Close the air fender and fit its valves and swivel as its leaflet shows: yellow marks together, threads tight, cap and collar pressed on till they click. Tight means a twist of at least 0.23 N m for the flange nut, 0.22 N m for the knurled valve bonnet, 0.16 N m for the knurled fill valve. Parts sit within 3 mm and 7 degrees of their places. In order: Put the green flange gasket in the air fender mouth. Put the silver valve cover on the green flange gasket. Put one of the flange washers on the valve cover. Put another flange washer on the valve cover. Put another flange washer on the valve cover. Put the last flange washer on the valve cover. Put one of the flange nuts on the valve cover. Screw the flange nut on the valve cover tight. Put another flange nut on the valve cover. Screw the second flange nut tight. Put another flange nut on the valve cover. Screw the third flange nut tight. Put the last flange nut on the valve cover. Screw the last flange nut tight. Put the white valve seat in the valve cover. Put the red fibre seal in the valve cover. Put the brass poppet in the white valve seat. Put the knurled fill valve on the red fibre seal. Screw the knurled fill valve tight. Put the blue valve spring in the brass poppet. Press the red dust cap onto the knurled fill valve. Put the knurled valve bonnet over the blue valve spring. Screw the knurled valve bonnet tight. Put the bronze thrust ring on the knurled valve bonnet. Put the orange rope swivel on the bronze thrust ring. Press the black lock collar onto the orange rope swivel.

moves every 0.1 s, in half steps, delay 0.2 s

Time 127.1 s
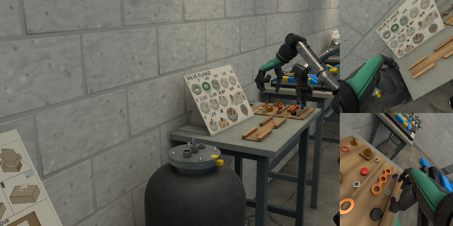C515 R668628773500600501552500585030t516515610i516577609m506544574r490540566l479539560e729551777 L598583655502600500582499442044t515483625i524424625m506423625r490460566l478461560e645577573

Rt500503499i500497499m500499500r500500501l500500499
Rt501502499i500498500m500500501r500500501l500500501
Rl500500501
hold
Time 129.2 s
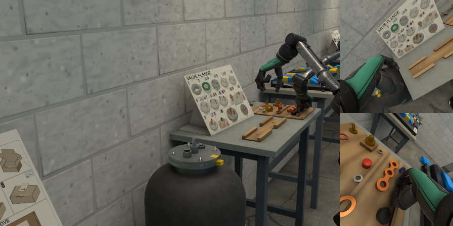C515 R668641773499600501554500584013t517528606i517566607m506544575r490540566l479539560e726558776 L598583655502600500582499442044t515483625i524424625m506423625r490460566l478461560e645577573

Rt500502500i500496501
Rt500503500i500496501
Ri500496501
Rt501500500i500499500
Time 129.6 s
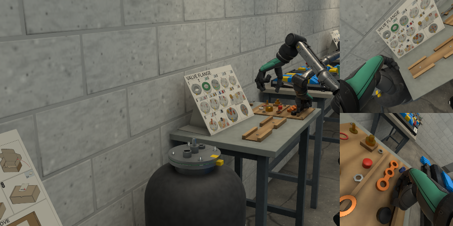C515 R667641773499600501554500584008t517530606i518562607m506544574r490540566l479539560e726558776 L598583655502600500582499442044t515483625i524424625m506423625r490460566l478461560e645577573

Rt501502499i501498499m500500499r500500499l500500499
Rt501504498i501496498m500500497r500500497l501500497
hold
Rt500505498i501494498m500500497r500500497
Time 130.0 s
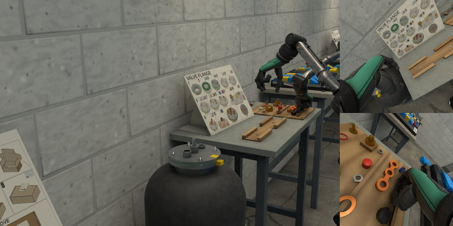C515 R668641773499600501554500584007t518530607i518561608m506544574r490540566l478539559e726558776 L598583655502600500582499442044t515483625i524424625m506423625r490460566l478461560e645577573

R500502500m500500497r500500497l501500498
R498496502m500500497l501500498
R496484501m500500497r500500497l500500498
R496464501m500500497r500500497l500500498
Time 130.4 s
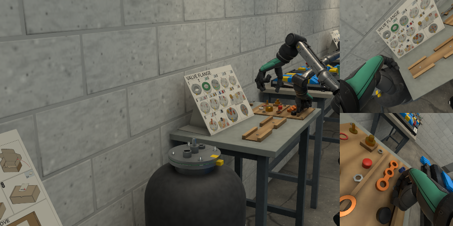C515 R668641773499600501554500584007t518531607i518562608m506544570r490540562l479539556e726558776 L598583655502600500582499442044t515483625i524424625m506423625r490460566l478461560e645577573

R500446500500496500500
R498426500500478500500m500500497r500501497l500501498
R498412498498456500500e535440507
R495414495498436500500m500500497l500501498
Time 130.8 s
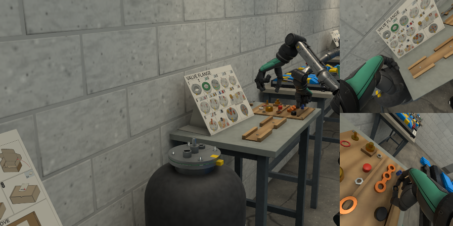C515 R667633773499600501551500586007t518531607i519561608m506544567r490540559l479539554e727555777 L598583655502600500582499442044t515483625i524424625m506423625r490460566l478461560e645577573

R495426495500428500500
R497446495500436500500m500501498r499501499l500501499
R499462496500452500500
R498480498500474500500
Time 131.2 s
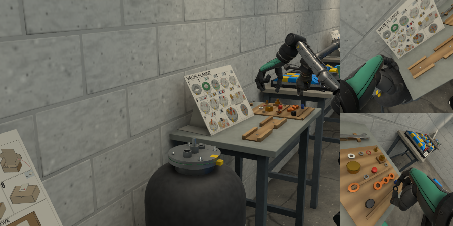C515 R666616772499600500509500600007t518531607i519561608m506544563r490541557l479540551e737544779 L598583655502600500582499442044t515483625i524424625m506423625r490460566l478461560e645577573

Rr500501499
hold
hold
hold
B500502501
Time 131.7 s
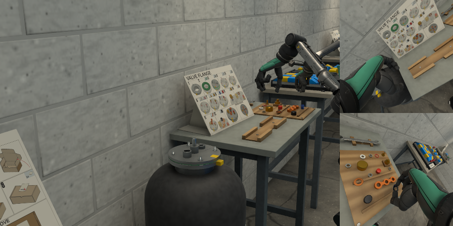C515 R666613771499600500492500600008t518531607i519561608m506545563r490542556l478541551e743541780 L598583655502600500582499442044t515483625i524424625m506423625r490460566l478461560e645577573

B501507503
B501513505
B501519507
B502524510
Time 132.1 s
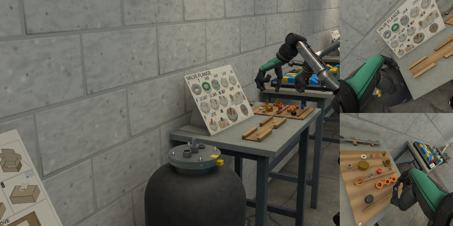C515 R664613770499600499492500600008t518531607i519561608m506545563r490542556l478541551e741541779 L598583654501600500582499443044t515483625i524424625m506423625r490460566l478461560e645577572

B503529512
B503533514
B503538515
B503543517
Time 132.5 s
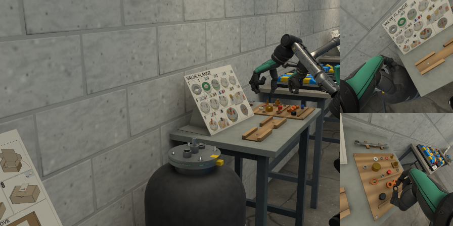C515 R653613761499600500489500599008t518531607i519561608m506545563r490542556l478541551e731541773 L590583643501600500584499445044t515483625i524424625m506423625r490460566l478461560e640577563

B503547519
B503551521
B504555522
B504558523
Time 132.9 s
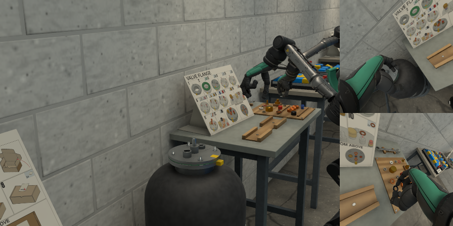C515 R634613745499600500484500599008t518531607i519561608m506545563r490542556l478541551e713541762 L577583623501600500586499449044t515483625i524424625m506423625r490460566l478461560e632577548

B504560524
B504562525
B504564526
B504566527
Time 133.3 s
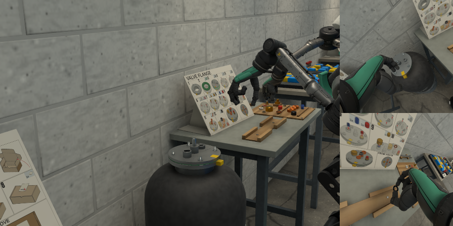C515 R611613722499600499478500597008t518531607i519561608m506545563r490542556l478541551e689541745 L562583597502600500589499455044t515483625i524424625m506423625r490460566l478461560e622577526

B505567527
R500498498 B505567527
B504567527
B504567527
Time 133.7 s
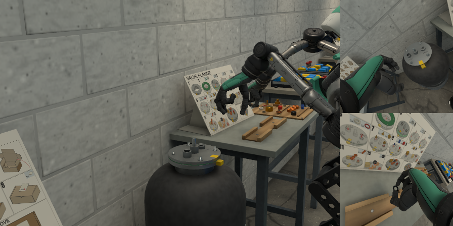C515 R586613695499600500470500595008t518531607i519561608m506545563r490542556l478541551e663541723 L547583566501600500593499462044t515483625i524424625m506423625r490460566l478461560e613577500

B504566527
B504564526
B504562525
B504560524
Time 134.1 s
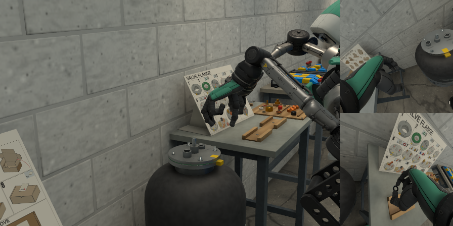C515 R564613665499600499463500593008t518531607i519561608m506545563r490542556l478541551e638541699 L535583534502600501595499470044t515483625i524424625m506423625r490460566l478461560e606577473

B504557524
B504554522
B504551521
B503547519
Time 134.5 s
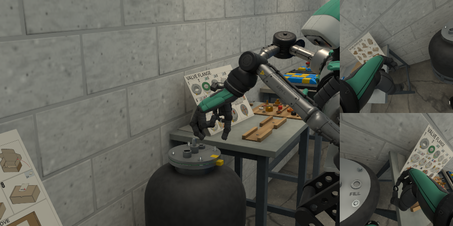C515 R546613637500600500456500590008t518531607i519561608m506545563r490542556l478541551e617541676 L526583504502600501597499477044t515483625i524424625m506423625r490460566l478461560e601577448

B503543517
B503538515
B503534514
B502529512
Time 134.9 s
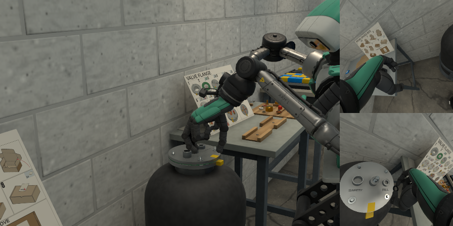C515 R533613615500600500452500588008t518531607i519561608m506545563r490542556l478541551e601541657 L521583481501600501598499482044t515483625i524424625m506423625r490460566l478461560e598577428

B502524509
B502518507
B501512505
B500507503
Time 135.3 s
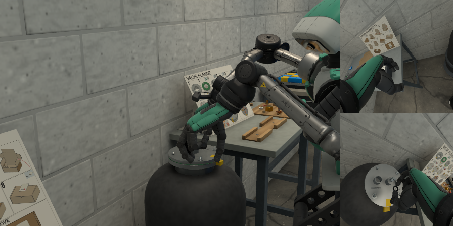C515 R526613601500600500449500586008t518531607i519561608m506545563r490542556l478541551e592541644 L518583467501600501599499485044t515483625i524424625m506423625r490460566l478461560e597577415

hold
hold
hold
hold
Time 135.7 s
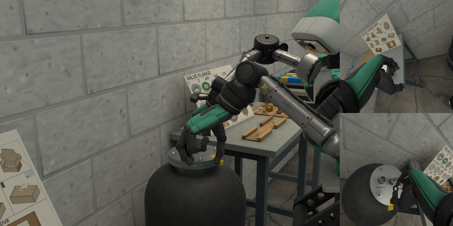C515 R525613598499600499448500586008t518531607i519561608m506545563r490542556l478541551e590541640 L518583464501600501599499486044t515483625i524424625m506423625r490460566l478461560e597577412

hold
hold
hold
R482500507
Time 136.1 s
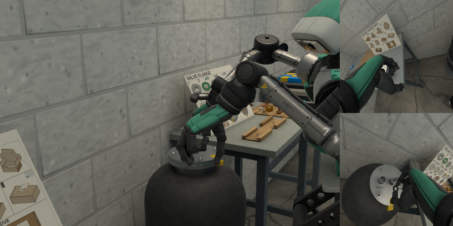C515 R525613598499600499448500586008t518531607i519561608m506545563r490542556l478541551e590541641 L518583464501600501599499486044t515483625i524424625m506423625r490460566l478461560e597577412

R460500515
R436502524
R419502529
R410504533
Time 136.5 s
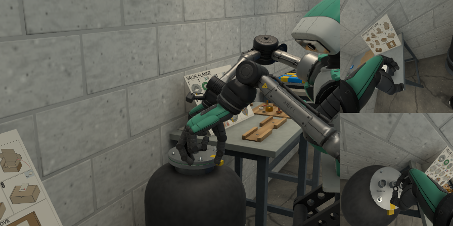C515 R520613600500600499448500586008t518531607i519561608m506545563r490542556l478541551e589542640 L518583464501600501599499486044t515483625i524424625m506423625r490460566l478461560e597577412

R410510533502502502500
R434532526
R460554515
R484562507
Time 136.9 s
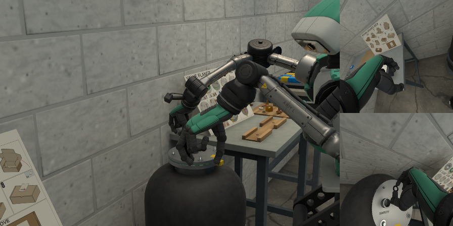C515 R502615607500600500449500586008t518531607i519561608m506545563r490542556l478541551e583545635 L518583464501600501599499486044t515483625i524424625m506423625r490460566l478461560e597577412

R496554501
R500538500
R500524500
R500514500
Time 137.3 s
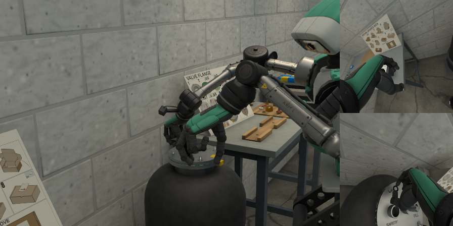C515 R499626608500600500449500586008t518531607i519561608m506545563r490542556l478541551e579551632 L518583464501600501599499486044t515483625i524424625m506423625r490460566l478461560e597577412

hold
R500502500
hold
hold
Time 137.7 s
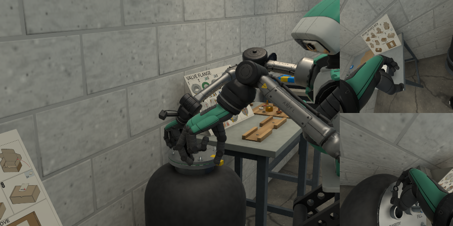C515 R499629608499600500449500586008t518531607i519561608m506545563r490542556l478541551e579553632 L518583464501600501599499486044t515483625i524424625m506423625r490460566l478461560e597577412

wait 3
R502506498
R504512499500500498500
R504516501
R500512500
R500508500
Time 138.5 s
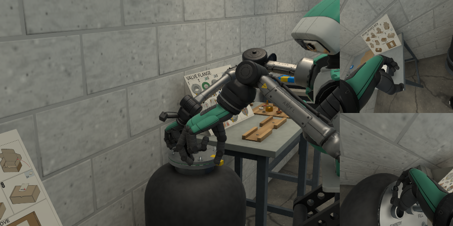C515 R499631608500600500449500586008t518531607i519561608m506545563r490542556l478541551e579553632 L518583464501600501599499486044t515483625i524424625m506423625r490460566l478461560e597577412

hold
hold
hold
R502506500
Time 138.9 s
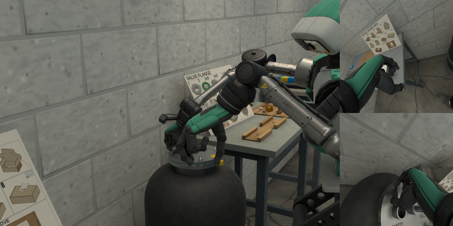C515 R499632608500600500449500586007t518531607i519561608m506545563r490542556l478541551e578554632 L518583464501600501599499486044t515483625i524424625m506423625r490460566l478461560e597577412

R502512500
R500510500
hold
hold
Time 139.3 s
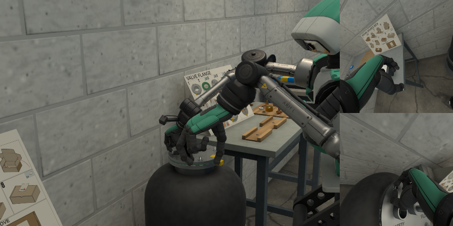C515 R499634608500600500449500586007t518531607i519561608m506545563r490542556l478541551e578555632 L518583464501600501599499486044t515483625i524424625m506423625r490460566l478461560e597577412

Rt499503498i500496498
Rt500501499i500498499
Rt500499500i500501500
Rt500498500
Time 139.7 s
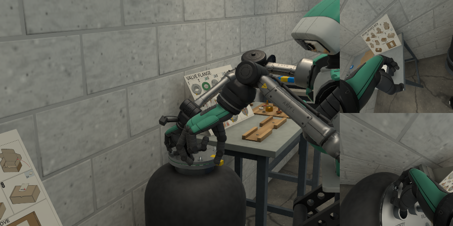C515 R499634608500600500449500586007t518531607i518561608m506545563r490542556l478541551e578555631 L518583464501600501599499486044t515483625i524424625m506423625r490460566l478461560e597577412

Rt500497500i500503500
Rt499495500i499506500m500499503r500499502l500499502
Rm500499506r500499504l500499503
Rr500497505l501497504
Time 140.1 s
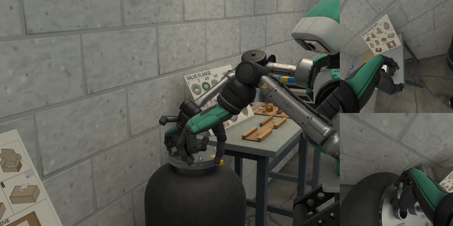C515 R499634608500600500449500586011t518528607i518563608m506545563r490542556l478541551e578555631 L518583464501600501599499486044t515483625i524424625m506423625r490460566l478461560e597577412

Rm500500506r500499506l501499505
Rt500501500m500500506
R502496500r500501503l500500503
R502486500m500500503r500500502
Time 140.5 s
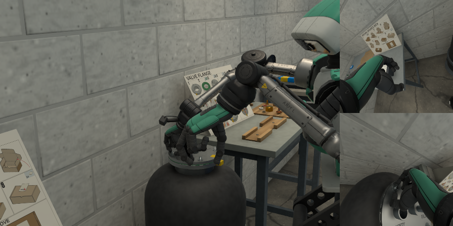C515 R499634608500600500449500586016t517525607i517568608m506544570r490540562l479539556e578555631 L518583464501600501599499486044t515483625i524424625m506423625r490460566l478461560e597577412

R500470500r500500502l500500502
R500450500
R502432498500498500500
R509416496500494500500
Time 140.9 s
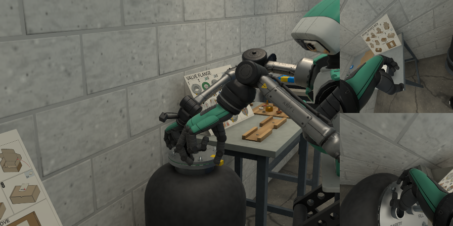C515 R499630608500600500449500586015t517526607i517568608m506544574r490540565l478539559e578554632 L518583464501600501599499486044t515483625i524424625m506423625r490460566l478461560e597577412

R522416492500484500500e530452522
R553444482500462500500e551458543 Le500498500
R581478471500440500500
R594500468498432498500
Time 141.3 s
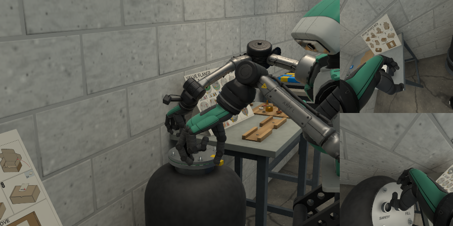C515 R502614607499600500442499581015t517526607i517568608m506544574r490540566l478539560e583546635 L518583464501600501599499486044t515483625i524424625m506423625r490460566l478461560e597577412

R588500469498436498500
R571500473500448500500
R551502480500462500500
R527502489498478498500
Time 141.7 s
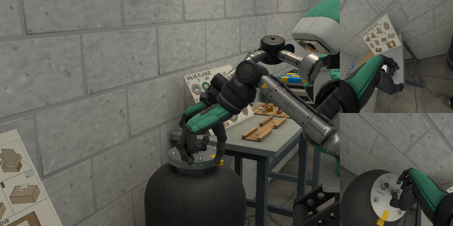C515 R520613600500600500412499548015t517526607i517568608m506544574r490540566l478539560e598543647 L518583464501600501599499486044t515483625i524424625m506423625r490460566l478461560e597577412

R509500496
hold
hold
hold
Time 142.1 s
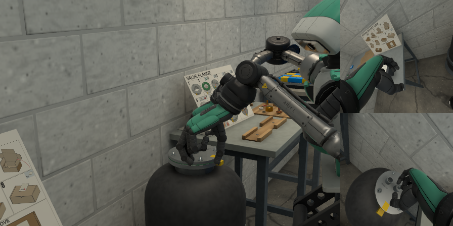C515 R525613598500600500407500536015t517526607i517568608m506544574r490540566l478539560e604544651 L518583464501600501599499486044t515483625i524424625m506423625r490460566l478461560e597577412

hold
B500499500
B500496498
B499490496
B498484494
B498479492
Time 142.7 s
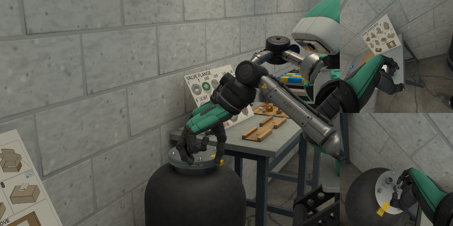C515 R525613598500600500407500536015t517526607i517568608m506544574r490540566l478539560e604543652 L518583464501600501599499485044t515483625i524424625m506423625r490460566l478461560e597577412

B498474489
R502500502 B497469487
B496464485
B496460483
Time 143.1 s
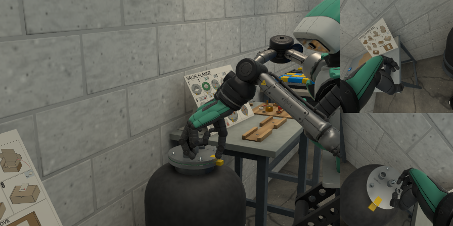C515 R530613609500600500408500538015t517526607i517568608m506544574r490540566l478539560e610543660 L520583475501600501599499483044t515483625i524424625m506423625r490460566l478461560e598577421

B495455481
B495451480
B494447479
B494445477
